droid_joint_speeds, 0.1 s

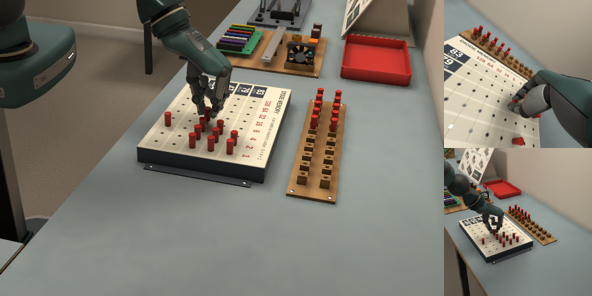R joints 21 9 127 6 0, 507 -160 58, 0 0 -100, 93 -37 0, 0, tips 16 37 124, 17 57 125, 6 45 63. Torso joints 485. Camera 631 -936 447, -11 86 -51, 99 15 4

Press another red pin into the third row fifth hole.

[0.00, 0.09, 0.02, -0.10, 0.00, 1.00, 0.002, 0.000, -0.010, 0.000, 0.000, 0.000, 0.000, 0.000, 0.000, 0.000]
